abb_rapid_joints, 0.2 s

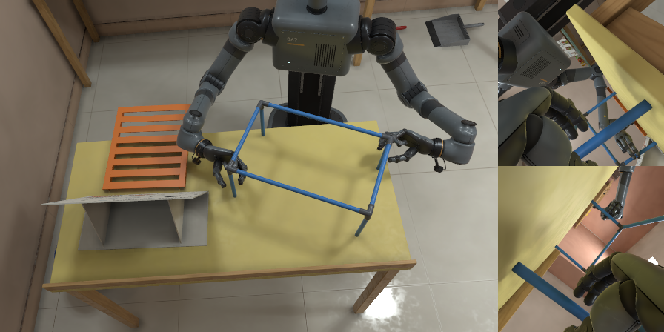R joints 12 32 7 109 105 -59 -143, 625 -183 878, 90 43 0, -43 90 1, 38, tips 17 20 124, 26 74 125, 6 74 125, -13 40 64. L joints 0 32 34 107 133 -108 -145, 436 291 877, 59 -81 0, 81 59 -1, 39, tips 16 -19 123, 26 -74 125, 6 -75 125, -13 -41 63. Torso joints 478. Base. Camera 1215 70 2051, -48 -15 -86, -20 98 -6
T_ROB_R: MoveAbsJ [11.7,31.8,6.8,109.3,105.1,-59.2,-143.4], vmax, fine, tool0;
T_ROB_R: g_MoveTo 38.0;
T_ROB_R: Set_thumb [16.6,19.7,123.7];
T_ROB_R: Set_index [26.0,74.0,125.0];
T_ROB_R: Set_middle [5.6,74.4,125.2];
T_ROB_R: Set_ring [-13.1,39.9,63.9];
T_ROB_L: MoveAbsJ [-0.1,32.0,33.8,107.5,133.3,-107.6,-145.4], vmax, fine, tool0;
T_ROB_L: g_MoveTo 38.5;
T_ROB_L: Set_thumb [16.2,-19.3,123.3];
T_ROB_L: Set_index [26.0,-74.1,124.5];
T_ROB_L: Set_middle [5.6,-74.5,124.6];
T_ROB_L: Set_ring [-13.2,-41.0,63.3];
Set_torso [478.0];
Set_base [0.0,0.0,0.0];

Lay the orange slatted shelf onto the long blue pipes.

T_ROB_R: g_MoveTo 39.0;
T_ROB_R: Set_thumb [16.7,18.9,123.7];
T_ROB_R: Set_index [25.9,74.4,124.9];
T_ROB_R: Set_middle [5.6,74.8,125.2];
T_ROB_R: Set_ring [-13.3,40.2,65.5];
T_ROB_L: g_MoveTo 39.6;
T_ROB_L: Set_thumb [15.9,-18.6,123.3];
T_ROB_L: Set_index [25.7,-74.6,124.5];
T_ROB_L: Set_middle [5.6,-75.1,124.5];
T_ROB_L: Set_ring [-13.4,-40.8,65.4];
